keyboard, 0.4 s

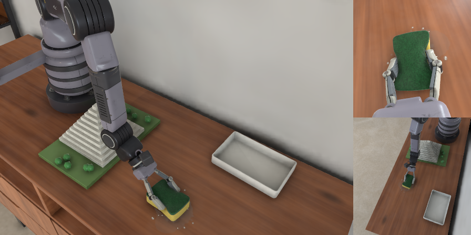R -18 666 449, 62 64 -46, -59 0 -81, 49. Camera 1530, 1 67 75, 100 -1 0

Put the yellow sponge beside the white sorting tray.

> d22 w11 q3 x2
